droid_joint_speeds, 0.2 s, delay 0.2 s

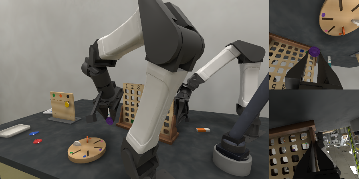R joints 45 4 129 15 34 -53, 217 25 59, -37 80 -48, -91 -42 0, 8. L joints -12 -21 123 60 63 -58, 294 305 119, 36 -39 -85, 76 66 2, 31. Camera -186 465 317, 86 -49 -17, -49 -87 0

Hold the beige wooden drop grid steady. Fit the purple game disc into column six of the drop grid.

[0.00, 0.00, 0.00, 0.00, 0.00, 0.00, 1.00, 0.86, -0.01, -0.64, 0.34, 0.15, 0.54, 0.64]
